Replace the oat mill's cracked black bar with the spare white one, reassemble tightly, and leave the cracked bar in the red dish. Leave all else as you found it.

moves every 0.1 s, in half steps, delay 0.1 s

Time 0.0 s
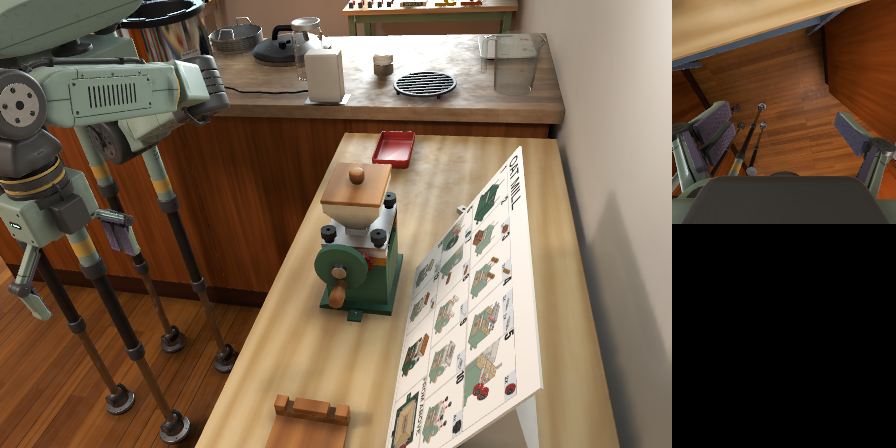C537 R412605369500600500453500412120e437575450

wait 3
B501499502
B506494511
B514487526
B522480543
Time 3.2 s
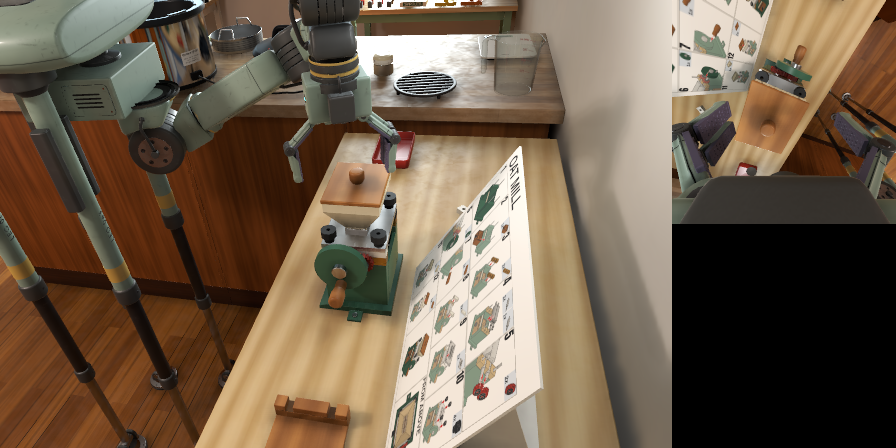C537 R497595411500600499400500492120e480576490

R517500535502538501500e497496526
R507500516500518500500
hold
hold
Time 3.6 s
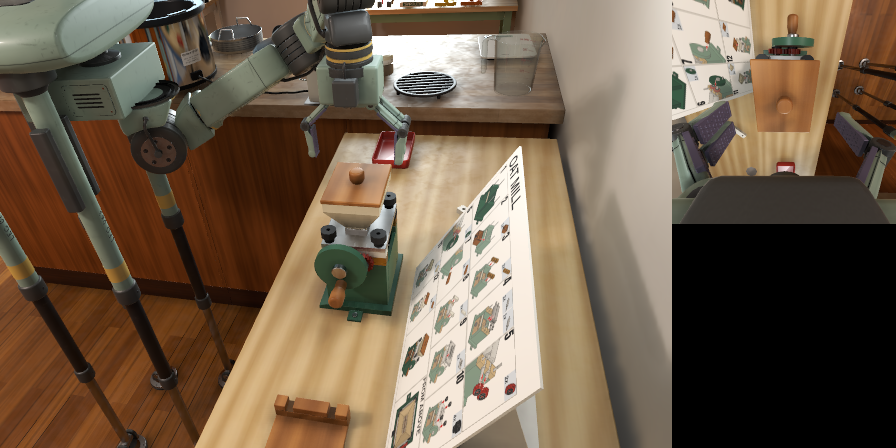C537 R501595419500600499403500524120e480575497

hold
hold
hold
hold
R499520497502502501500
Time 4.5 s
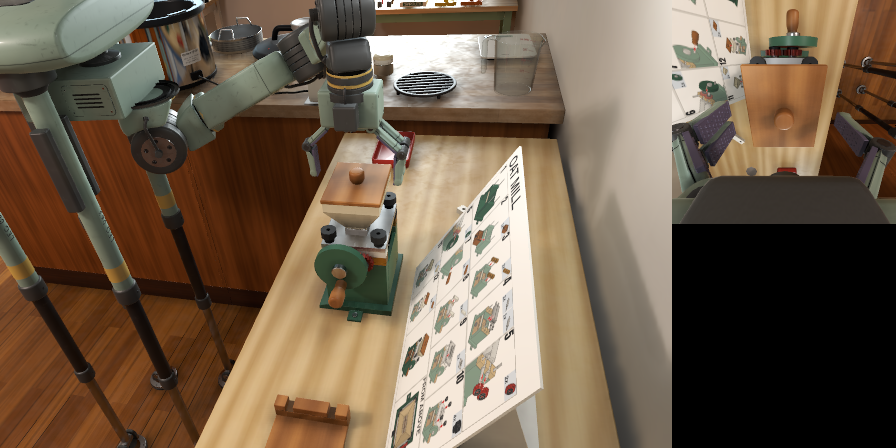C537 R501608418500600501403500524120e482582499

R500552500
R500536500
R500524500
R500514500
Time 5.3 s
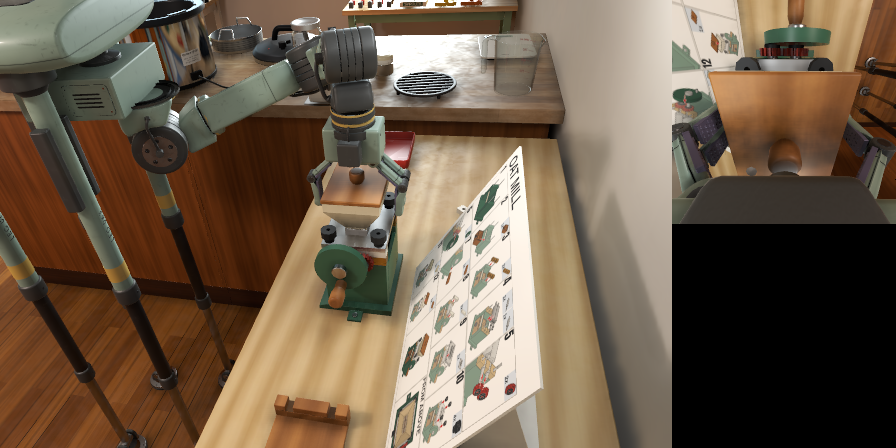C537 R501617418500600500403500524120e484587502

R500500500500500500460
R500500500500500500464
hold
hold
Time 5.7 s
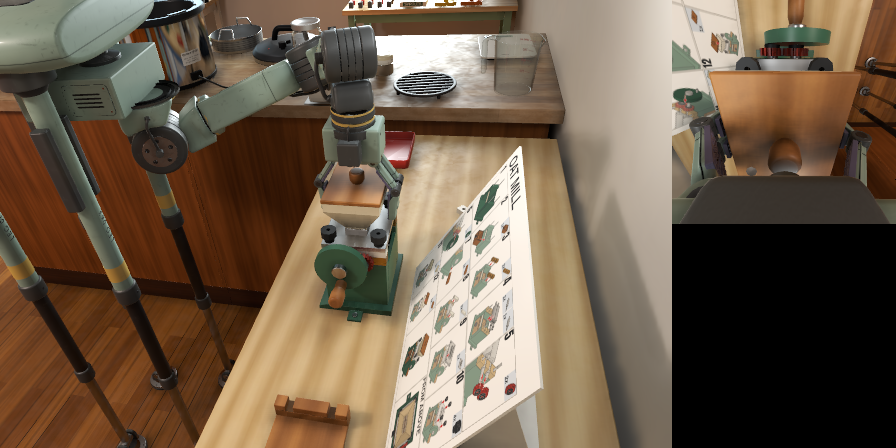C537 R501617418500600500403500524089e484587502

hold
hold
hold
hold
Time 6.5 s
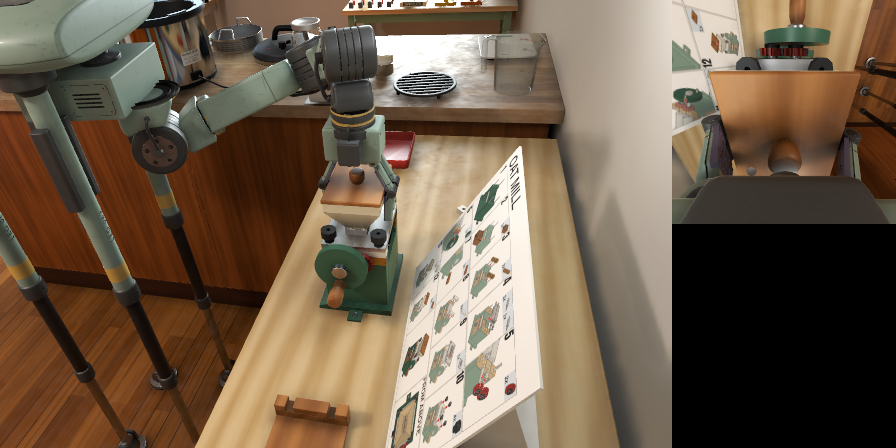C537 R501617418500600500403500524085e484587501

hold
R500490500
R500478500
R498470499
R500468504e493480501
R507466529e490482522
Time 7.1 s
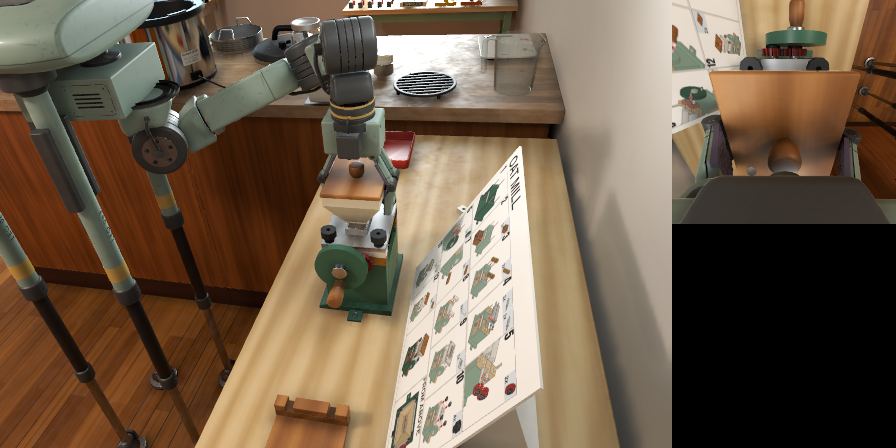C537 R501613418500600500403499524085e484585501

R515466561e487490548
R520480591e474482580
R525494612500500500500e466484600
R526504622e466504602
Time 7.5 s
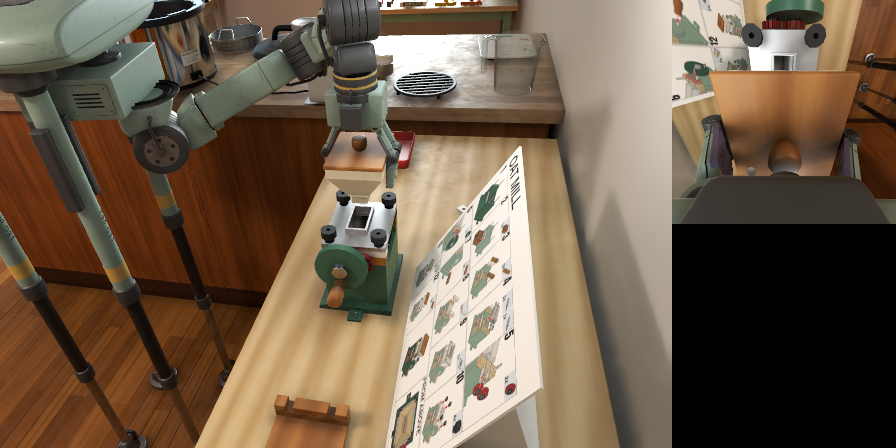C537 R504608433500600500403500524085e478580516

R526518619e467516596
R522554597e463514587
R516590570e471528573
R512610552e484550558
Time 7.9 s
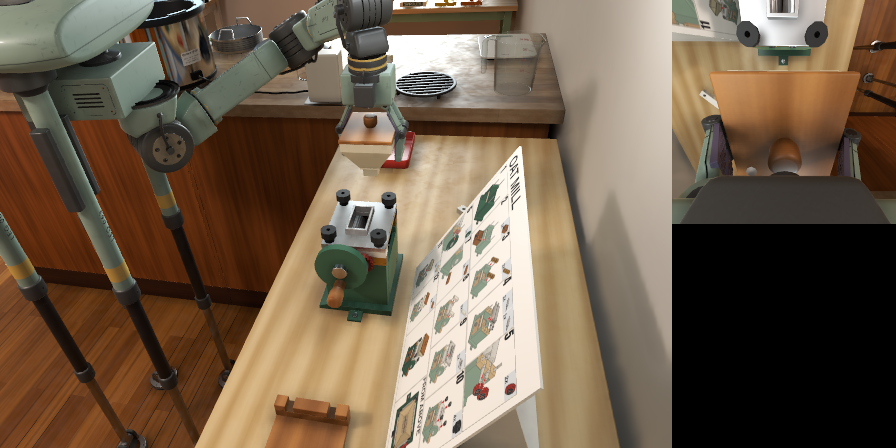C537 R509616456500600500403500524085e471585535

R510614544e487558552
R507604536e492558539
R504588530e492550532
R504566518e493534521
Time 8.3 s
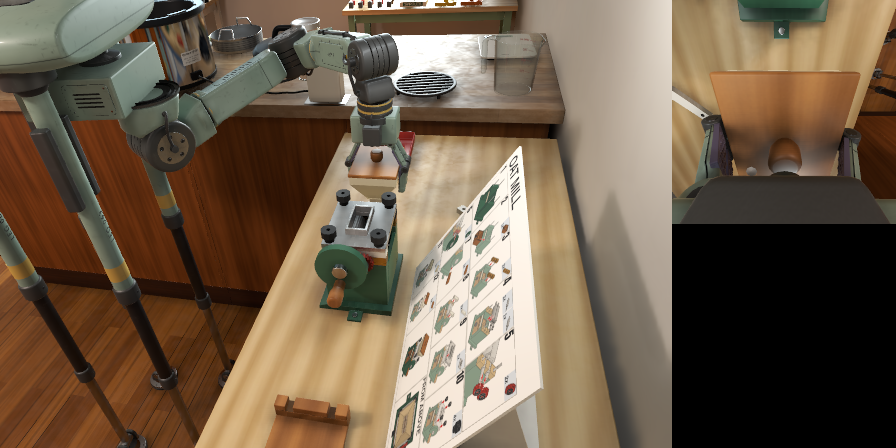C537 R511640465500600500403500524085e469597544

R502542508
R499528502
R500520500
R500512500
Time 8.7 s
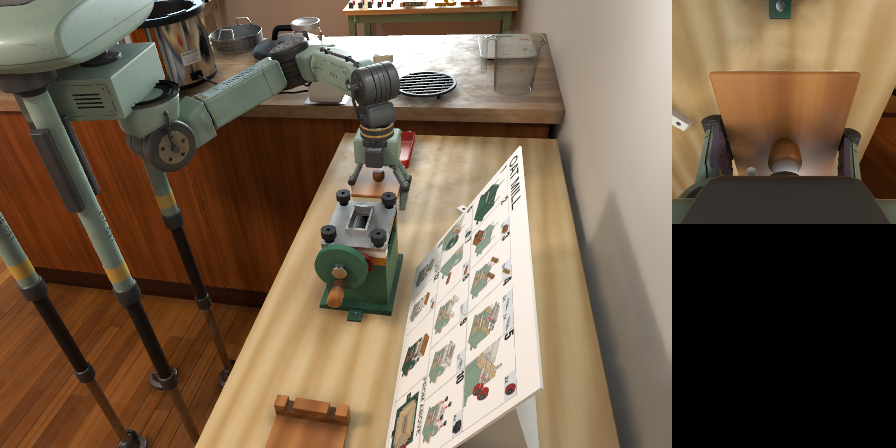C537 R512649467500600500403500524085e469601546

R500506500500500500525
hold
hold
hold
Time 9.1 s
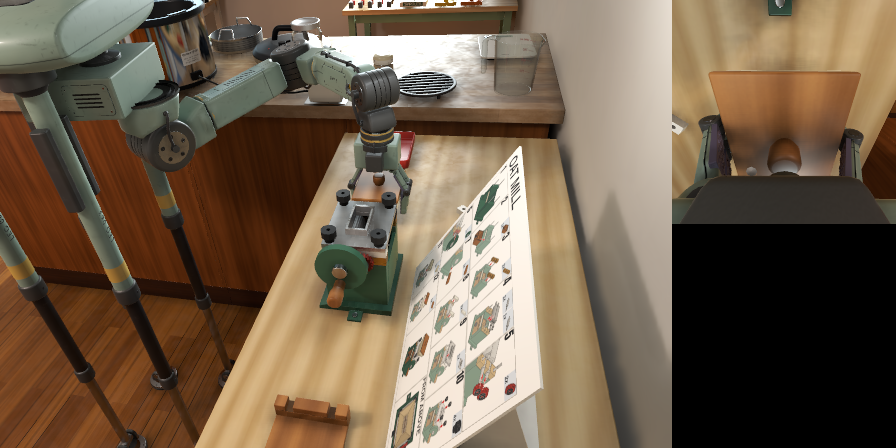C537 R512650467500600500403500524095e469602546

hold
hold
hold
hold
R500478500
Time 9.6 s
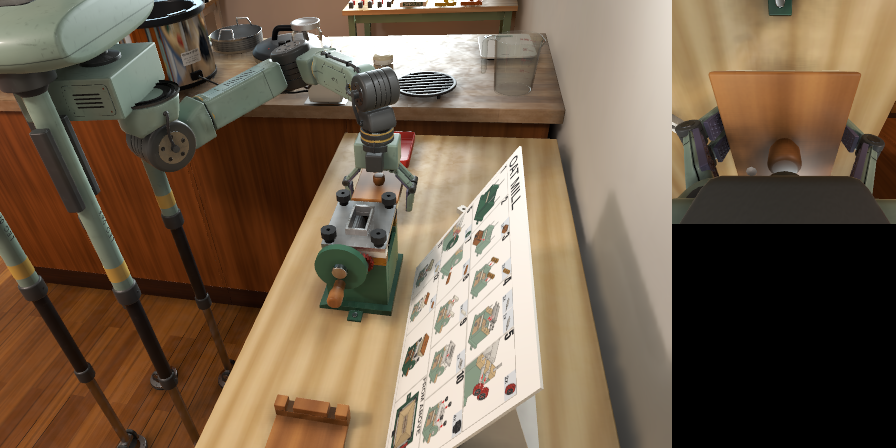C537 R512650467500600500403500524110e469602546

R500456500
R500434500e498464492
R501420498500502500500e497456489
R498410495500508500500e501456482
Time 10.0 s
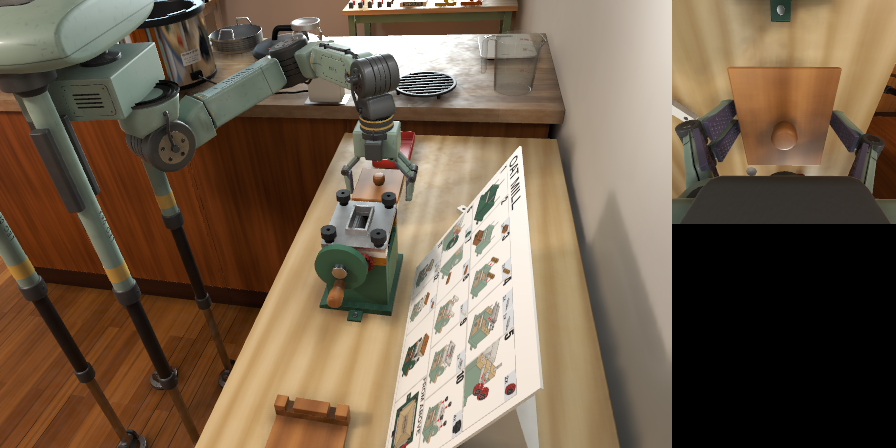C537 R512642467500600500403500524110e469598545

R493406487500520500460e505458475
R486414467500554500460e502442467
R478424445500588500460e512450454
R472438430500604500460e527476442
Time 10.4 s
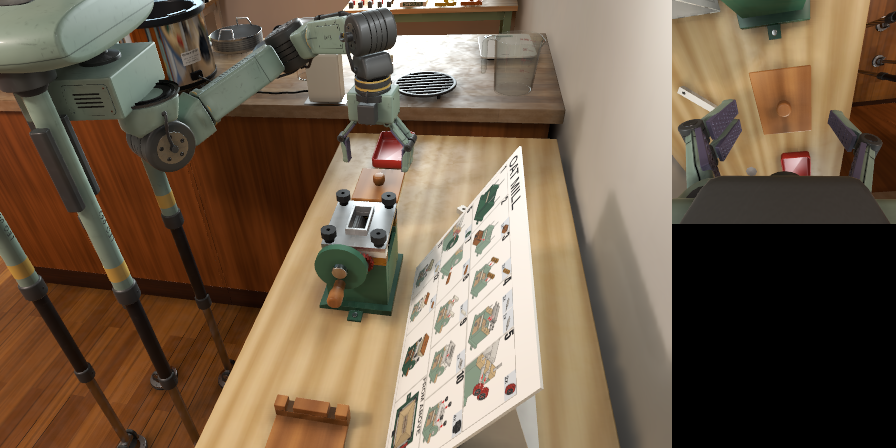C537 R510620462500600500414500551102e470584537

R471458425500604500460e535496437
R467476415500606500460e526482437
R463490409500606500460e526484432
R463494409500604500467e532500426
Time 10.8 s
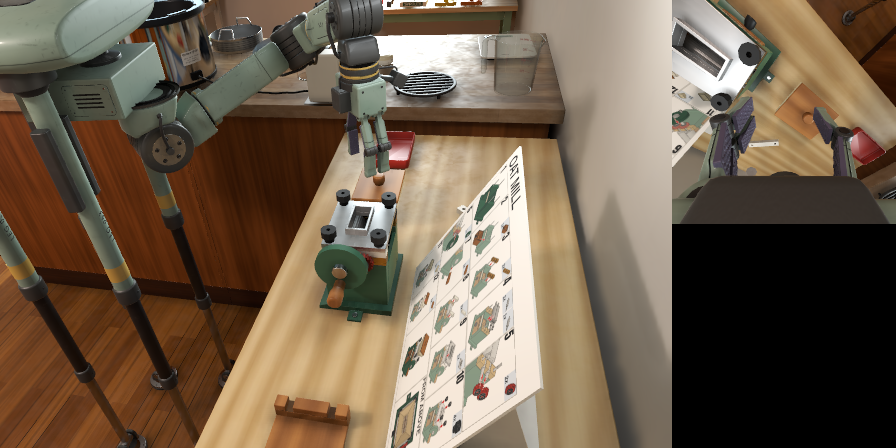C537 R503612445500600500476500597066e476582523

R464498407500606500500e535514421
R463498409500604500500e522496423
R463496409500602500500e515490424
R464494412498602499500e515500419
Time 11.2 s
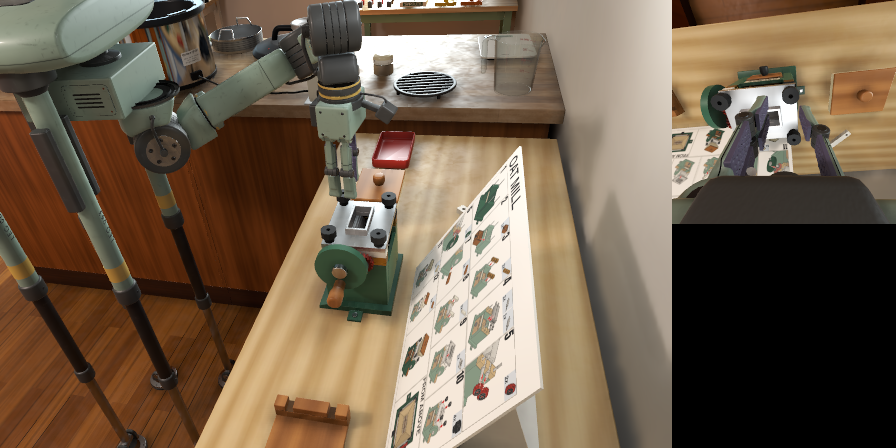C537 R495611425500600501552499586038e481581506

R469498419497592501500e515512424
R477498439499570502500e511512440
R483498461500546500500e506510460
R492500482498524499500e502504480
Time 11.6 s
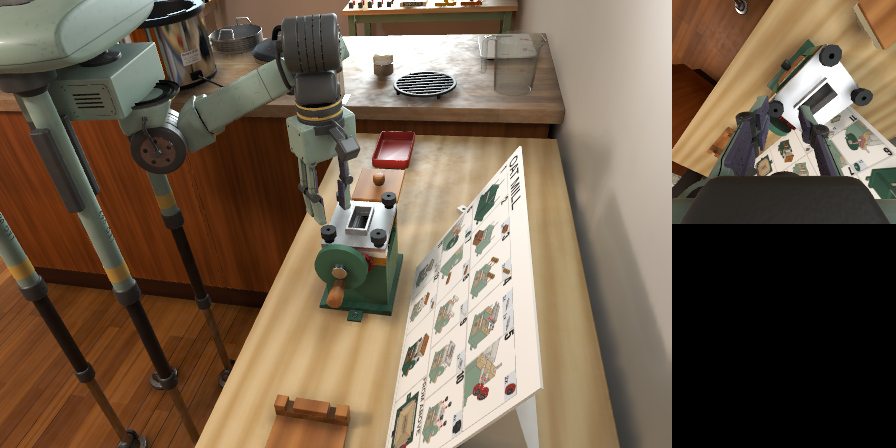C537 R489610410499600501591500541038e484584492

R498500495
hold
hold
hold
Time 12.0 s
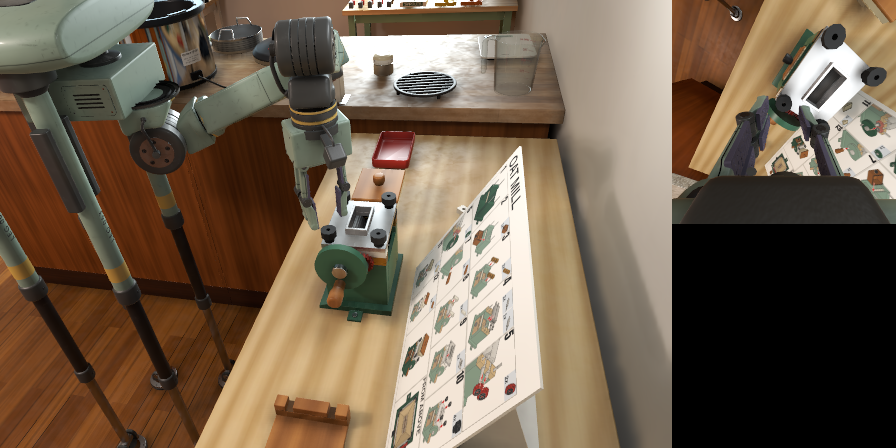C537 R488610408500600500594500535038e484584492

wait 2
R500512500
R500522500
R500526500
R500522500
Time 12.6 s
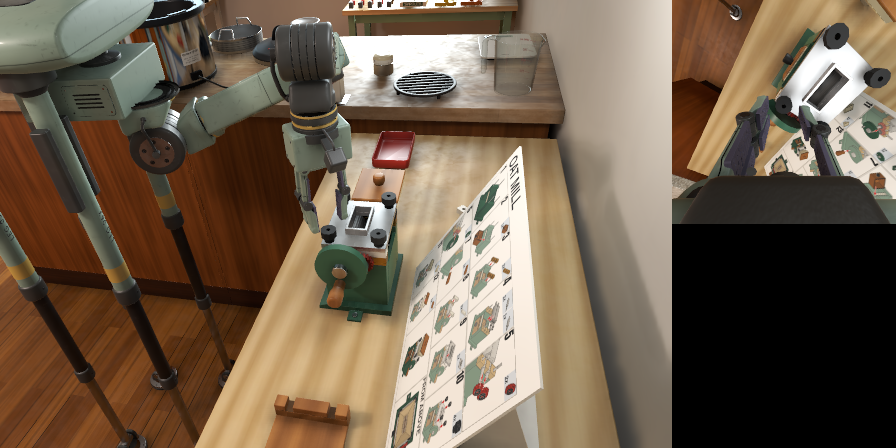C537 R488613408500600500593500536038e484585492

R500518500
R500516500
R500510500
hold
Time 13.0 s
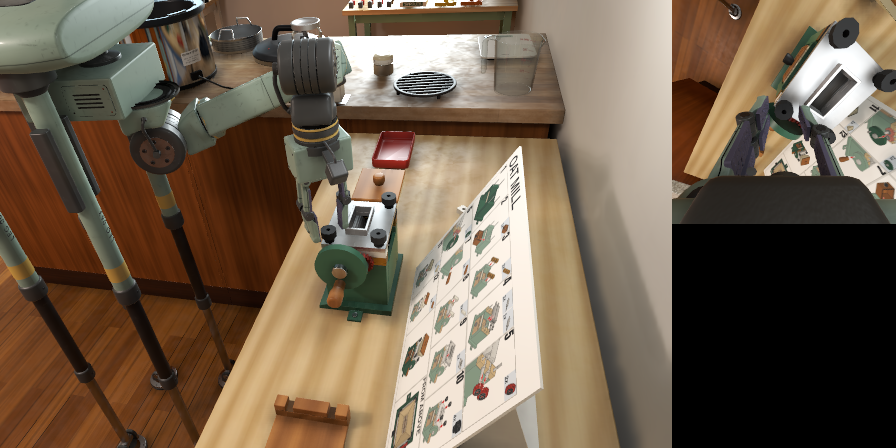C537 R488617408500600500594500535038e485588493

hold
R500500500500500500476
hold
hold
hold
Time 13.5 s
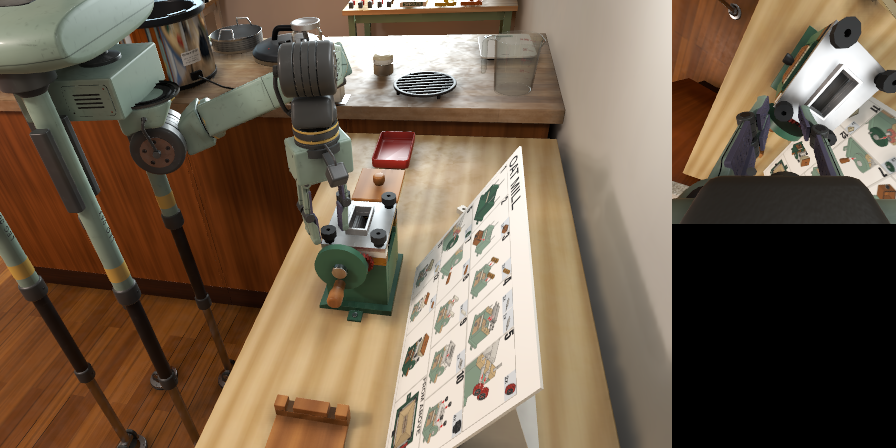C537 R488618408500600500593500535035e485588493

hold
hold
hold
hold
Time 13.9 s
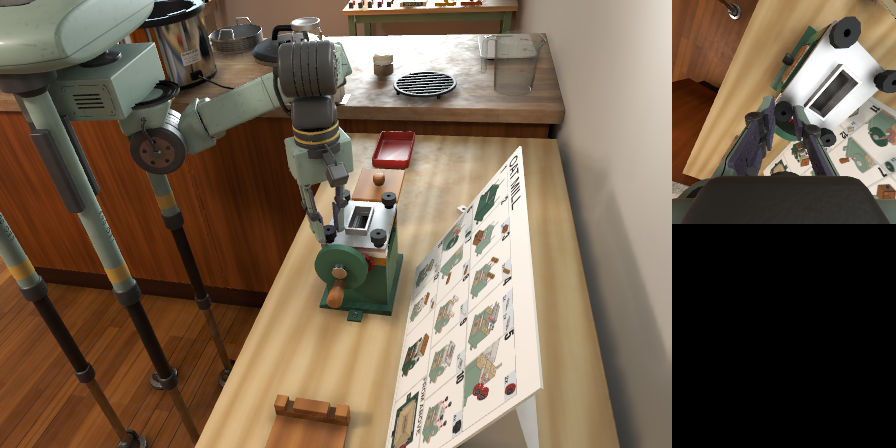C537 R488618408500600500593500535023e485588493

hold
hold
R500500500500452500500e495482502
R500500500500404500500e489468508
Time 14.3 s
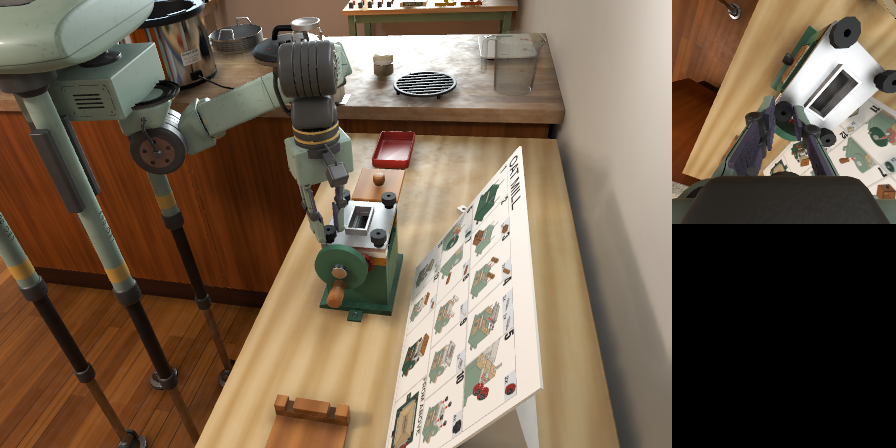C537 R488618408500600500592500539023e485587493

R498500499500384500500e487466511
R498500499500382500500e484462509
R500500500500382500500
R500500500500384500500e483464506
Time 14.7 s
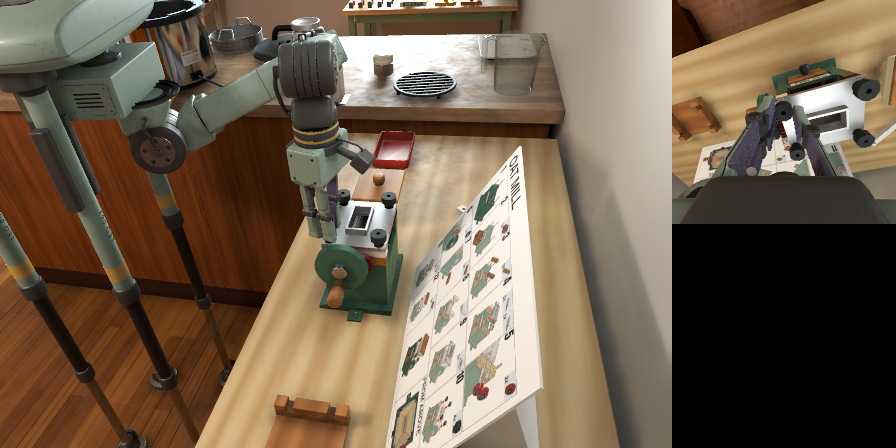C537 R488617408500600500531500595022e482579496

R501500498500384500500e493484505
R501500498500382500500
R501500498500382500500e501502498
R501500498500380500500e501502498
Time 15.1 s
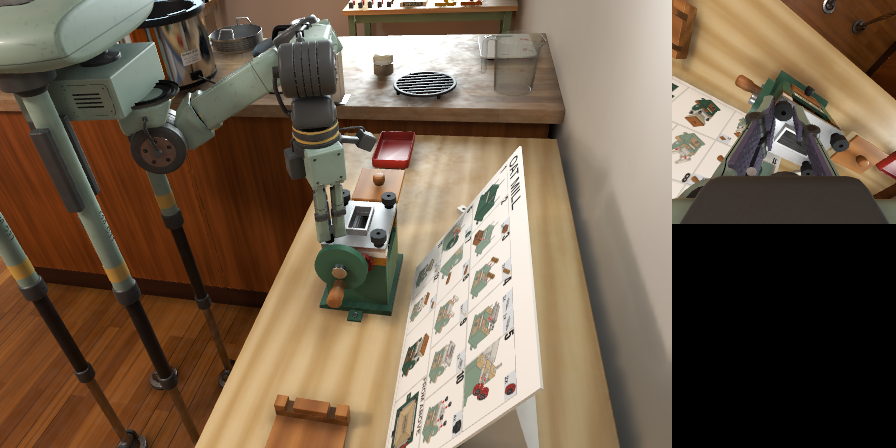C537 R488617408500600500447500585022e480576496

R501500498500384500500e503504499
R501498498500382500500e500498500
R501498498500382500500e501502498
R501498498500384500500
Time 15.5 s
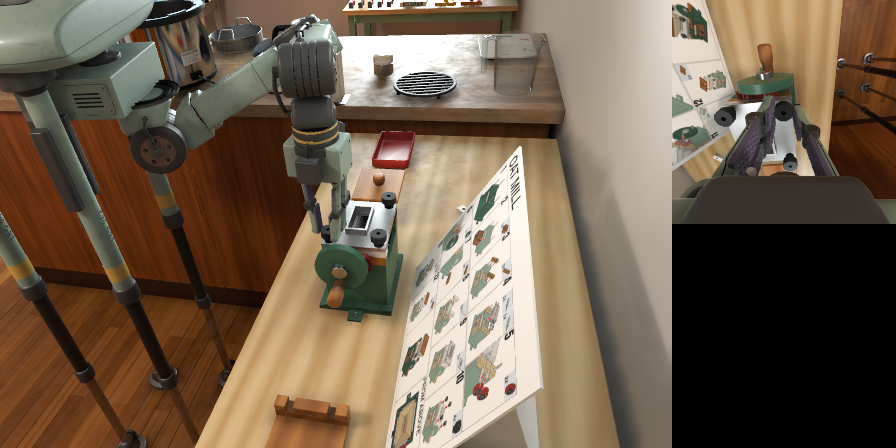C537 R488617408500600500403500525022e480576496

R503498499500382500500e500500500
R502498501500384500500
R502498501500382500500e500502500
R502498501500380500500e504508497
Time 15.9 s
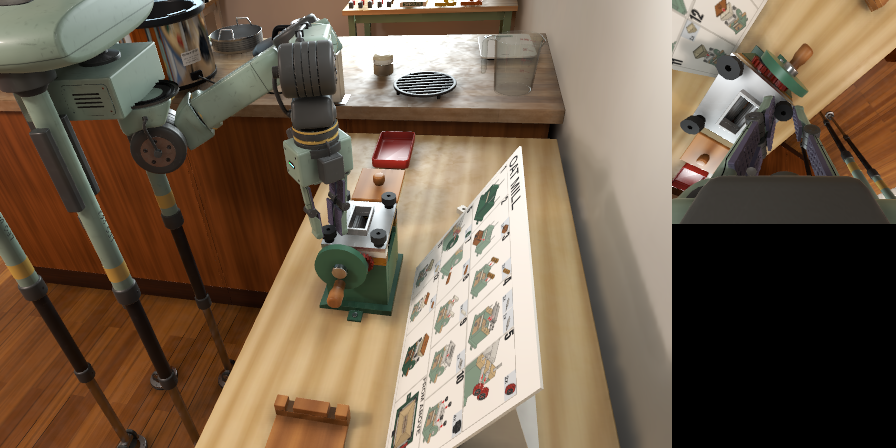C537 R488617408500600500418500443022e480576496

R502498501500384500500e503504499
R500498500500386500500e500500500
R500498500500384500500e497496501
R500498500500384500500e503504499
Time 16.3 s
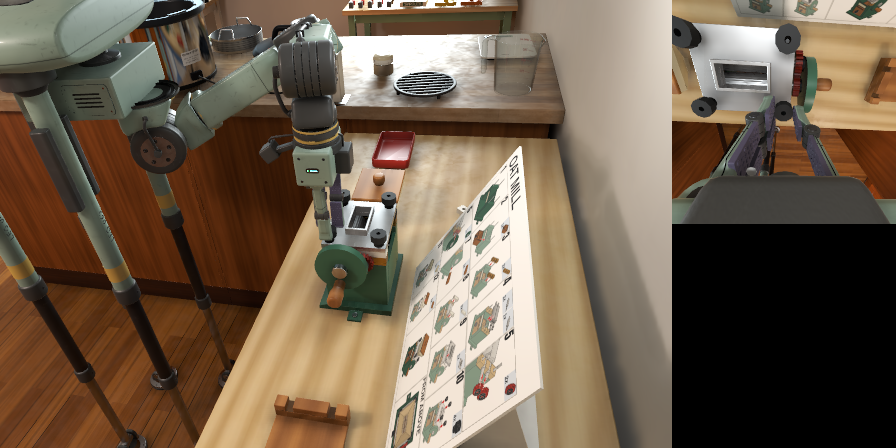C537 R488617408500600500503500400022e480576496

R500498500500384500500
R499498502500386500500e497494501
R499498502500384500500e497496501
R499498502500390500510
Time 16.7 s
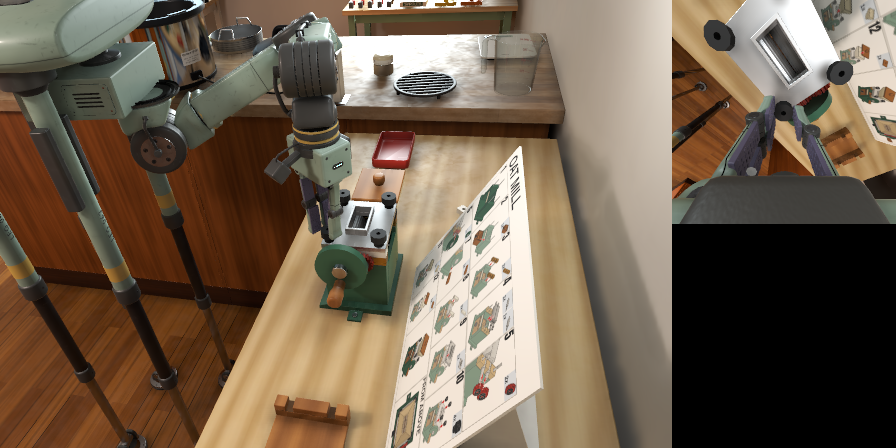C537 R488617408500600500578500437022e480576496

R500498500500432500508
R500500500500474500500
hold
hold
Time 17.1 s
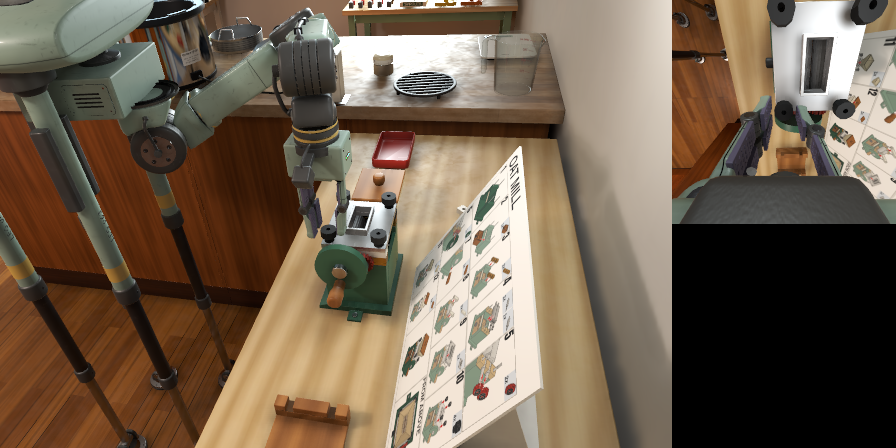C537 R488617408500600500597500474031e479574496

hold
R500498500500548500500
R500500500500596500500e515530494
R500500500500614500500
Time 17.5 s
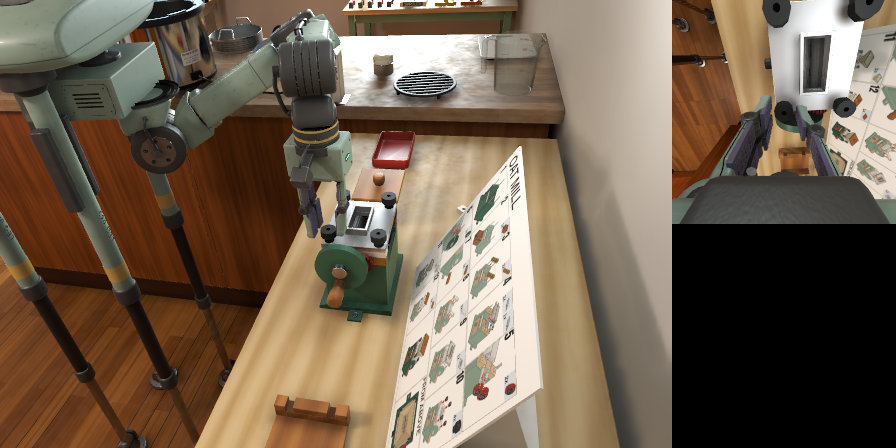C537 R488617408500600500588500452031e481577496

R500500500500618500500
R500500500500618500500e515532490
R500502500500618500500
R500500500500616500500e505510496
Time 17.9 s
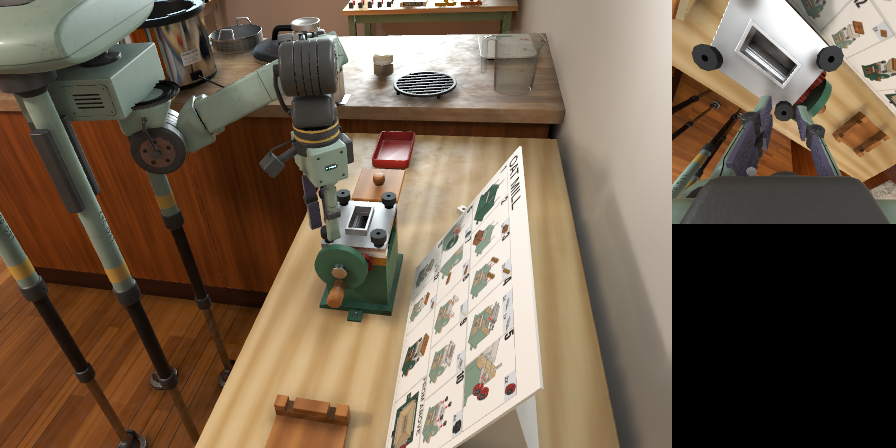C537 R488617408500600500530500405031e483583494

R500500500500616500500e501500498
R500500500501618498500e499498502
R498500499500616500500e500500500
R500500500500616500500e502506496
